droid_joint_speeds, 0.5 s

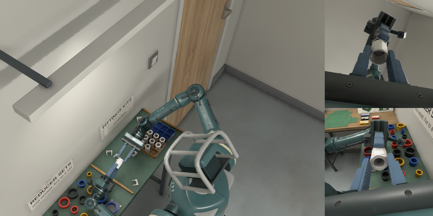R joints 110 40 -132 105 22 32 53, 445 -16 217, 0 94 -34, 99 5 14, 30. L joints 15 1 -2 89 -69 84 -162, 445 31 199, 0 -94 33, 9 33 94, 29. Torso joints 476. Base. Camera -111 683 1764, 29 -55 -78, -83 -55 8

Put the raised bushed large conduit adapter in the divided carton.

[-0.02, 0.01, 0.02, 0.00, -0.04, 0.00, -0.06, 0.53, 0.00, 0.02, -0.02, 0.00, 0.02, -0.01, 0.14, 0.83, 0.000, 0.000, 0.000, 0.000]
